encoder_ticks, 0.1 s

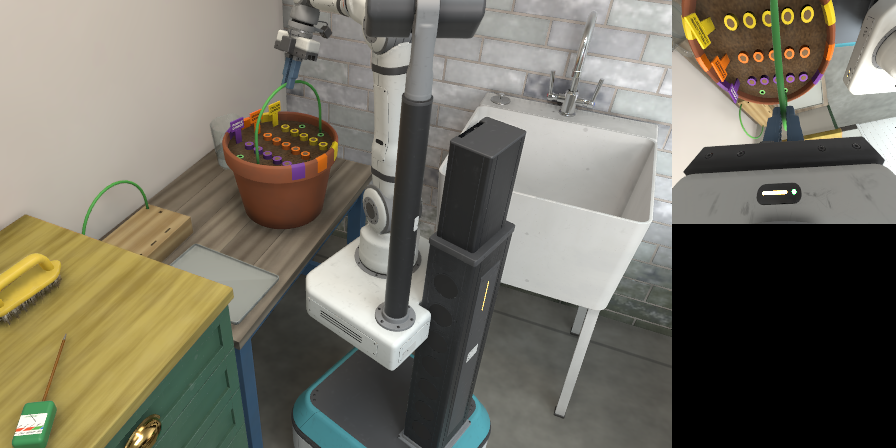R joints 20 3 99 21 86 67, 461 -65 412, 1 38 -93, -100 1 -1, 7. Torso joints 387. Base. Camera -576 920 1046, 52 -60 -61, -75 -67 1
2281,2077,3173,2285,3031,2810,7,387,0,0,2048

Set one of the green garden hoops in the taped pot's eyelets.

2282,2075,3184,2285,3018,2805,0,387,0,0,2048
